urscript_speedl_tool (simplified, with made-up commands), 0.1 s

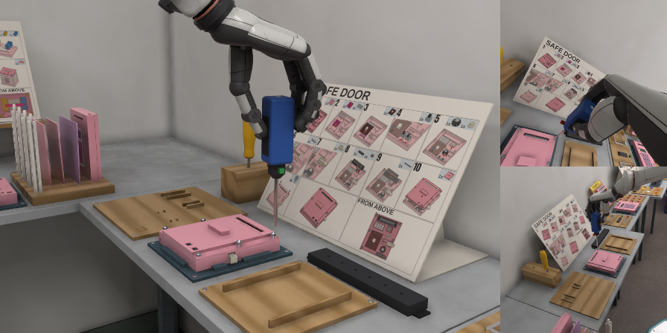R 44 141 844, 15 98 10, 91 -18 36, 37, tips 21 38 177, 29 95 177, 5 96 177, -18 91 173, -40 94 155. Base. Camera 362, 0 25 97, 100 -1 0

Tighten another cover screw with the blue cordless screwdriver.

speedl(in_tool([0.003, -0.008, 0.007, 0.00, 0.00, 0.00]), a=5)
rq_move(215)
set_thumb([0.000, 0.000, 0.000])
set_index([0.000, 0.000, 0.000])
set_middle([0.000, 0.000, 0.000])
set_ring([0.000, 0.000, 0.000])
set_little([0.000, 0.000, 0.000])
set_base([0.000, 0.000, 0.00])
